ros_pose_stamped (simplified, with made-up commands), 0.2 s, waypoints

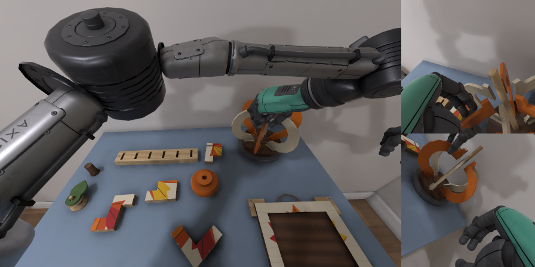R 472 -339 146, 33 0 -94, 67 71 23, 19, tips 15 30 124, 24 64 126, 6 64 125, -10 40 66, -21 39 59. L 540 -79 162, 25 0 -97, -41 -91 -11, 19, tips 15 -30 125, 24 -64 125, 6 -64 125, -10 -41 66, -21 -39 58. Base. Head 12 28. Camera 201 19 410, 71 18 -68, 20 -98 -5
right_pose: {position: {x: 0.4724, y: -0.3389, z: 0.1456}, orientation: {x: 0.376, y: 0.911, z: 0.065, w: 0.154}}
right_gripper: {position: 0.0192}
right_thumb: {thumb_x: 0.0148, thumb_y: 0.0299, thumb_z: 0.1241}
right_index: {index_x: 0.0236, index_y: 0.0642, index_z: 0.1256}
right_middle: {middle_x: 0.0059, middle_y: 0.0639, middle_z: 0.1254}
right_ring: {ring_x: -0.0098, ring_y: 0.0401, ring_z: 0.0661}
right_little: {little_x: -0.0214, little_y: 0.0387, little_z: 0.0592}
left_pose: {position: {x: 0.5400, y: -0.0789, z: 0.1619}, orientation: {x: -0.969, y: 0.214, z: -0.122, w: 0.028}}
left_gripper: {position: 0.0190}
left_thumb: {thumb_x: 0.0152, thumb_y: -0.0300, thumb_z: 0.1247}
left_index: {index_x: 0.0241, index_y: -0.0643, index_z: 0.1254}
left_middle: {middle_x: 0.0061, middle_y: -0.0638, middle_z: 0.1252}
left_ring: {ring_x: -0.0096, ring_y: -0.0407, ring_z: 0.0657}
left_little: {little_x: -0.0215, little_y: -0.0390, little_z: 0.0581}
base: {forward: 0.0000, left: 0.0000, turn_left: 0.000}
head: {pan: 0.209, tilt: 0.490}

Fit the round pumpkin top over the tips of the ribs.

right_pose: {position: {x: 0.4724, y: -0.3389, z: 0.1456}, orientation: {x: 0.377, y: 0.911, z: 0.065, w: 0.153}}
right_gripper: {position: 0.0191}
right_thumb: {thumb_x: 0.0147, thumb_y: 0.0300, thumb_z: 0.1241}
right_index: {index_x: 0.0235, index_y: 0.0642, index_z: 0.1256}
right_middle: {middle_x: 0.0059, middle_y: 0.0636, middle_z: 0.1254}
right_ring: {ring_x: -0.0099, ring_y: 0.0404, ring_z: 0.0656}
right_little: {little_x: -0.0211, little_y: 0.0386, little_z: 0.0592}
left_pose: {position: {x: 0.5401, y: -0.0780, z: 0.1694}, orientation: {x: -0.969, y: 0.214, z: -0.122, w: 0.028}}
left_gripper: {position: 0.0226}
left_thumb: {thumb_x: 0.0152, thumb_y: -0.0270, thumb_z: 0.1247}
left_index: {index_x: 0.0241, index_y: -0.0663, index_z: 0.1253}
left_middle: {middle_x: 0.0061, middle_y: -0.0658, middle_z: 0.1252}
left_ring: {ring_x: -0.0096, ring_y: -0.0406, ring_z: 0.0653}
left_little: {little_x: -0.0215, little_y: -0.0390, little_z: 0.0595}
base: {forward: -0.0002, left: 0.0001, turn_left: 0.000}
